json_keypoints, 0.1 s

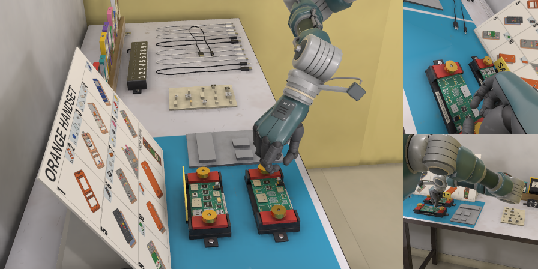R 423 16 59, 0 1 -100, 80 60 1, 7, tips 17 31 106, 18 63 108, 6 43 74, -10 40 66, -21 39 59. Base. Camera 631 740 616, -7 -84 -54, -100 9 -2
{"arm": {"points": [422.8, 14.8, 178.8, 412.7, 7.5, 58.7, 434.0, 23.6, 58.9], "thumb": [17.3, 31.0, 106.4], "index": [17.8, 62.5, 107.6], "middle": [6.2, 43.0, 73.9], "ring": [-9.7, 40.3, 65.5], "little": [-21.3, 39.0, 59.2]}, "base": [0.0, 0.0, 0.000]}

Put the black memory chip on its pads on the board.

{"arm": {"points": [423.2, 13.8, 176.8, 410.9, 11.0, 56.7, 436.8, 18.0, 56.9], "thumb": [17.4, 31.1, 106.6], "index": [17.4, 62.7, 107.3], "middle": [6.2, 43.2, 74.5], "ring": [-9.7, 40.4, 65.8], "little": [-21.1, 39.0, 59.4]}}
